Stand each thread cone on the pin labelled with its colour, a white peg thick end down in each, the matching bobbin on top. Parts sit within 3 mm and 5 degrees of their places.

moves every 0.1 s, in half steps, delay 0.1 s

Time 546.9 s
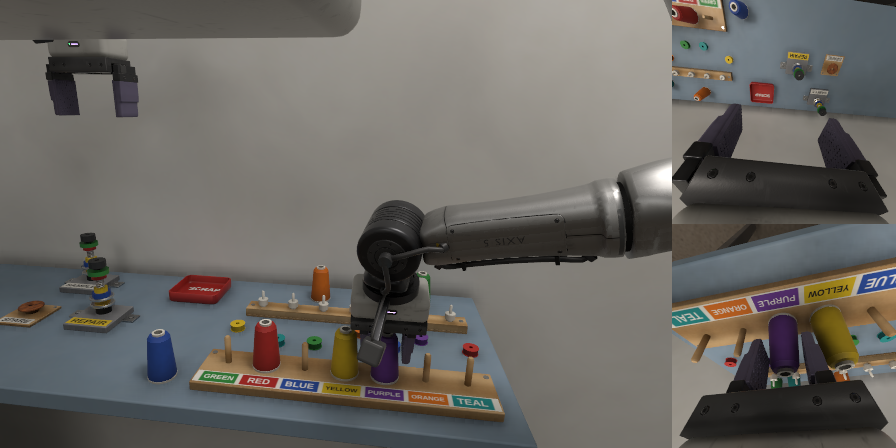C516 R518582378503597526401500512042e586512332 L407507415500600500402500520094e333465381

hold
R500494500
R502480501
R504462514
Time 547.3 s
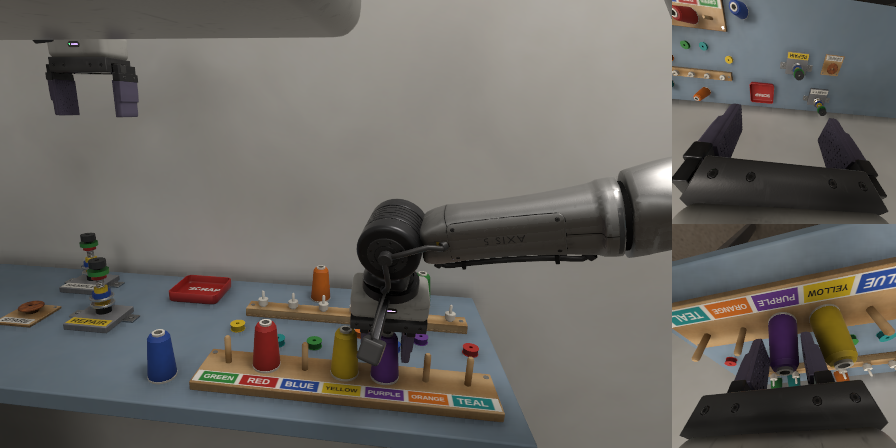C516 R518581378503597526401500512040e586512332 L407507415500600500402500520094e333465381

R507448536
R510448562
R513460581
R513474593499500502504
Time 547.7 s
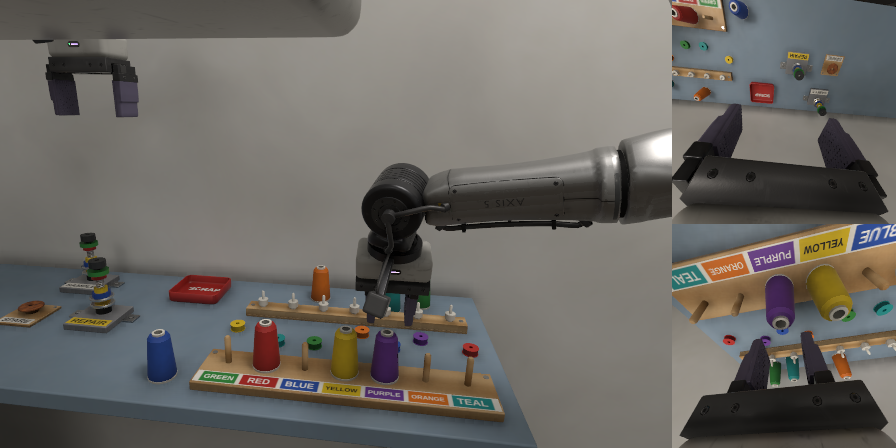C516 R520571388503596526401500512040e588507336 L407507415500600500402500520094e333465381

R514482599
R516490600
R516498600e470496543
R514504599
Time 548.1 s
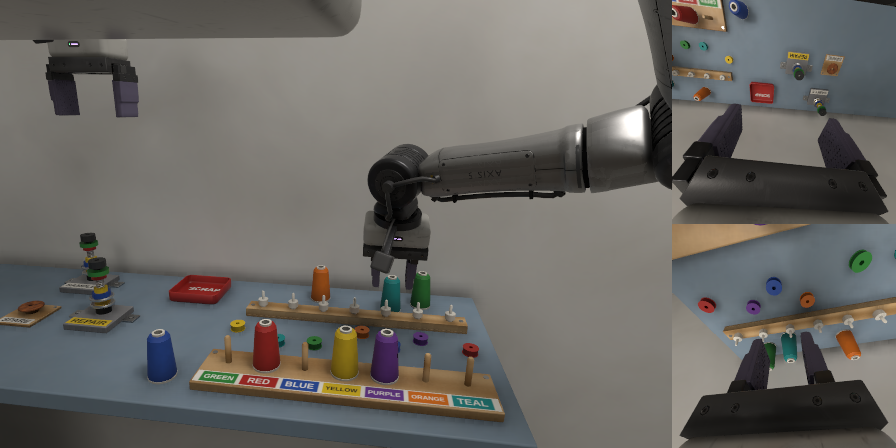C516 R523568409503597525401500512043e584503347 L407507415500600500402500520094e333465381

R516508600
R516514592
R513520577
R508524551
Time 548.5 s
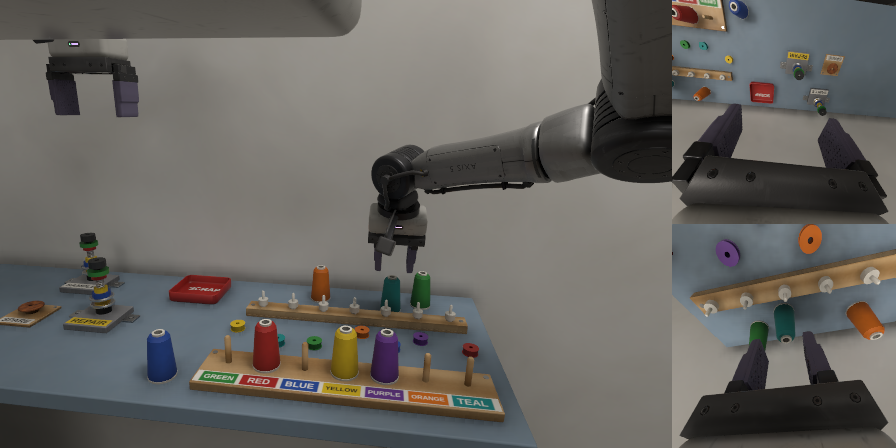C516 R527570430503597525401500512044e576502356 L407506415500600500402500520094e333465381

R504524525
R502518508
R502510501
hold
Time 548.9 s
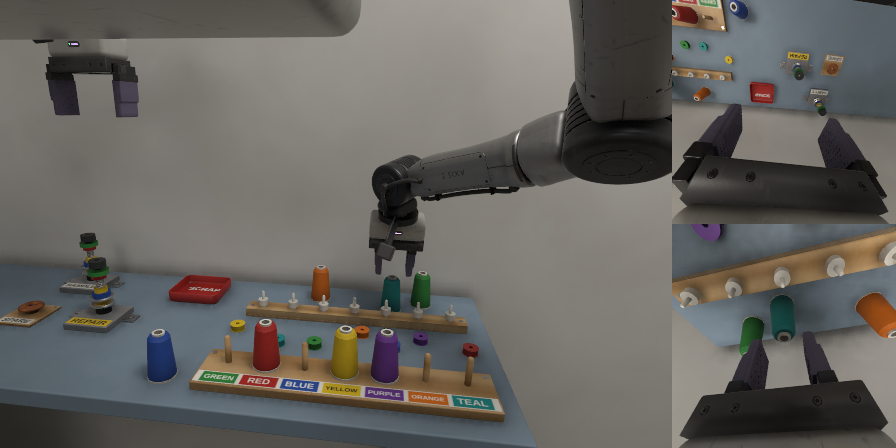C516 R528575435503597525401500512044e571503360 L407507415500600500402500520094e333465381

R500500500
hold
R498512499
R497532498
R497544498
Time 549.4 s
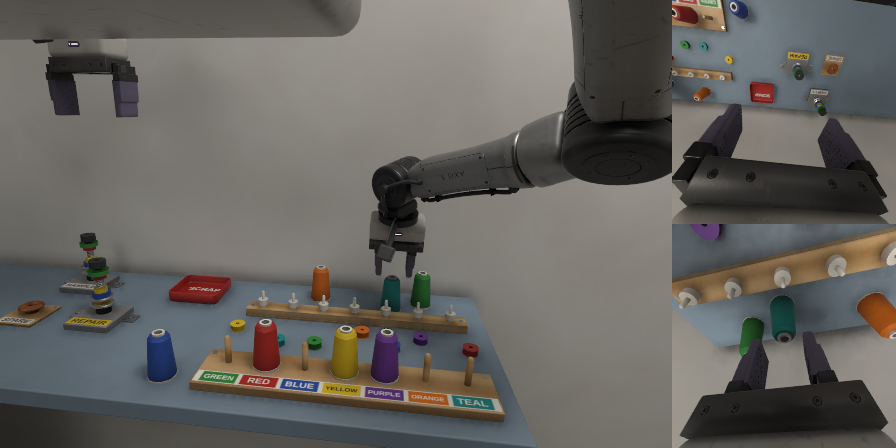C516 R528576435503597526401500512044e571504360 L407506415500600500402500520094e333465381

R498544499
R500534500501500498484
R500520500
R500508500
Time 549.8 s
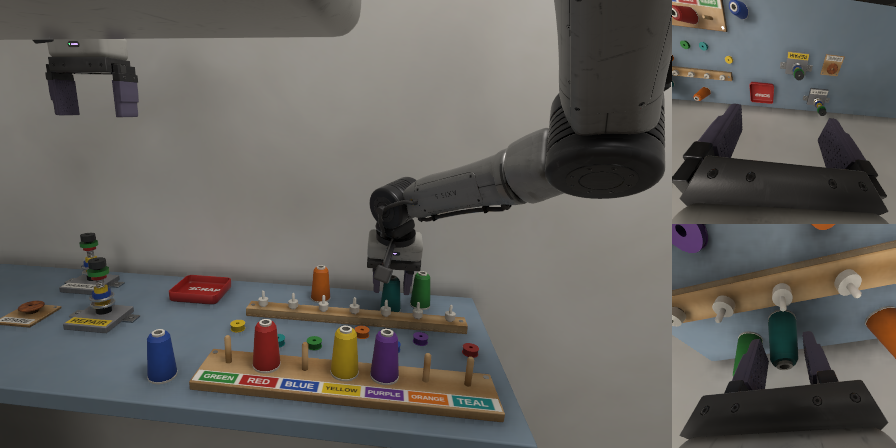C516 R527584435503597526401500512044e567507360 L407506415500600500402500520094e333465381

hold
hold
hold
hold
R500500500500500500496
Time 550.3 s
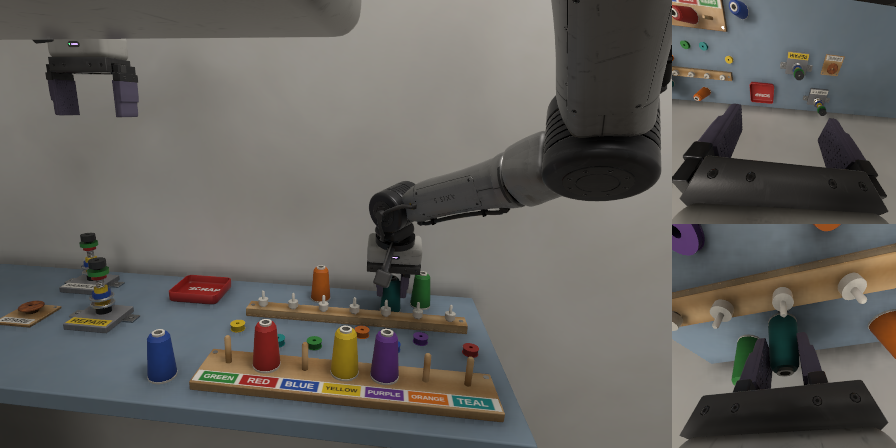C516 R527585435503597526401500512032e566508360 L407507415500600500402500520094e333465381

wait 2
R500482500
R500462496
R509442480
R515432458
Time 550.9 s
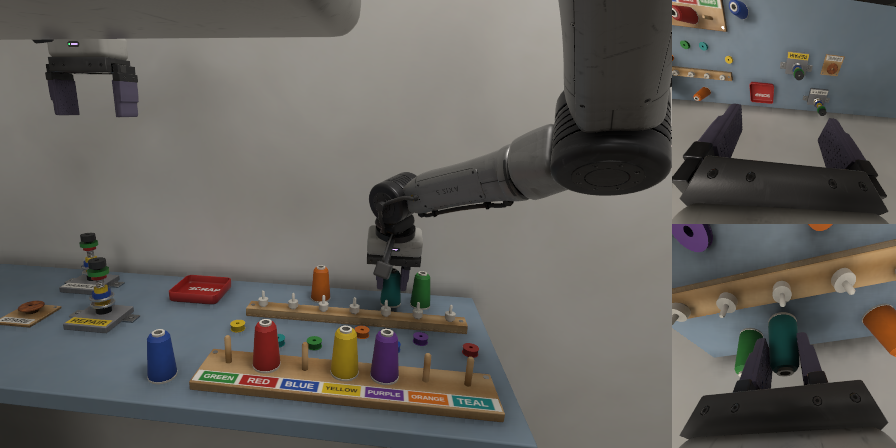C516 R527580434503596526401500512032e568506360 L407506415500600500402500520094e333465381

R524440431
R530454409e574484437
R534466395
R535474393
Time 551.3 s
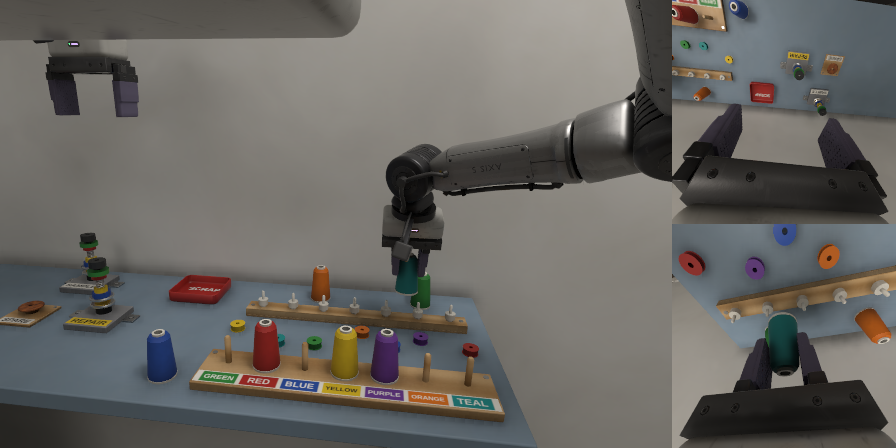C516 R532568418503596526401500512032e583501351 L407507415500600500402500520094e333465381

R535482396
R535488393
R534496390
R535502393
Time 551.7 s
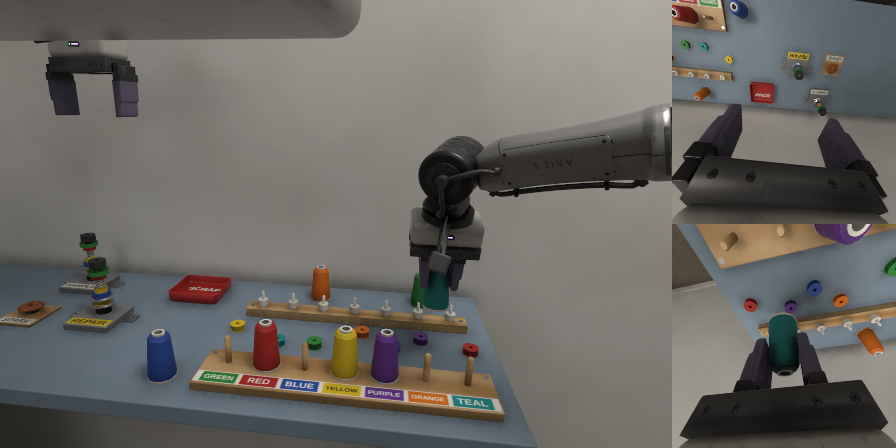C516 R540564395503596526401500512032e596497334 L407506415500600500402500520094e333465381

R530508404
R524514424
R515522453
R508524479
